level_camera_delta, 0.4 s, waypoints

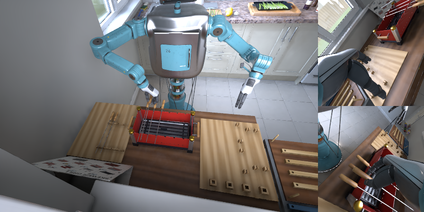R -108 717 653, -26 96 4, 93 27 -24, 10, tips 15 34 125, 23 58 126, 4 60 125. L 421 704 615, 0 100 0, 56 0 83, 96, tips 15 13 123, 21 -104 125, 4 -106 125. Base. Camera 921, -6 76 64, 100 8 0

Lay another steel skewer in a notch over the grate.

R599502500499500500490t503525490i498484494m500492496 L500500500500500500500t500500500i501498499m501500499 B500500500
